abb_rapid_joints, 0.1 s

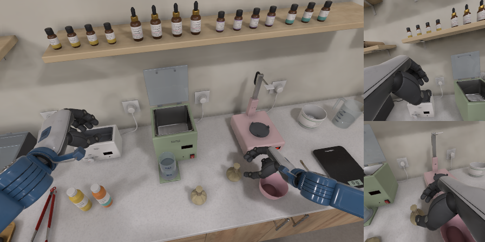R joints 15 42 -53 109 -5 -46 112, 667 -121 127, 30 59 -75, 89 -45 0, 57, tips 21 27 177, 34 106 178, 9 106 178, -14 57 94, -30 55 85. L joints 9 73 -23 116 14 -30 88, 751 441 395, 53 -33 -78, -85 -29 -44, 26, tips 21 -43 177, 30 -90 178, 6 -90 178, -18 -91 173, -39 -93 155. Torso joints 725. Camera 286 204 887, 67 -8 -74, -16 -99 -3
T_ROB_R: MoveAbsJ [15.4,42.2,-52.6,109.4,-5.3,-45.5,112.5], vmax, fine, tool0;
T_ROB_R: g_MoveTo 57.4;
T_ROB_R: Set_thumb [21.2,27.3,176.7];
T_ROB_R: Set_index [33.9,105.9,178.4];
T_ROB_R: Set_middle [9.1,106.2,178.5];
T_ROB_R: Set_ring [-14.1,57.1,93.8];
T_ROB_R: Set_little [-30.4,55.4,84.7];
T_ROB_L: MoveAbsJ [8.8,73.2,-22.7,115.8,14.5,-29.8,88.2], vmax, fine, tool0;
T_ROB_L: g_MoveTo 26.4;
T_ROB_L: Set_thumb [21.2,-42.6,176.7];
T_ROB_L: Set_index [30.4,-90.4,177.9];
T_ROB_L: Set_middle [5.5,-90.2,177.9];
T_ROB_L: Set_ring [-17.8,-91.2,172.8];
T_ROB_L: Set_little [-39.4,-93.5,155.2];
Set_torso [725.2];

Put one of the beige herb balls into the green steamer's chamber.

T_ROB_R: MoveAbsJ [15.6,39.5,-52.9,106.5,-6.4,-44.8,112.1], vmax, fine, tool0;
T_ROB_R: g_MoveTo 46.9;
T_ROB_R: Set_thumb [21.2,33.5,176.7];
T_ROB_R: Set_index [33.9,100.3,178.4];
T_ROB_R: Set_middle [9.1,100.6,178.5];
T_ROB_R: Set_ring [-14.1,57.1,93.9];
T_ROB_R: Set_little [-30.0,55.8,85.0];
T_ROB_L: MoveAbsJ [8.8,73.3,-22.7,115.7,14.5,-29.7,88.2], vmax, fine, tool0;
T_ROB_L: g_MoveTo 26.6;
T_ROB_L: Set_thumb [21.0,-41.8,176.7];
T_ROB_L: Set_index [30.4,-90.6,178.1];
T_ROB_L: Set_middle [5.5,-90.5,177.9];
T_ROB_L: Set_ring [-17.8,-90.7,173.2];
T_ROB_L: Set_little [-39.3,-93.0,155.1];
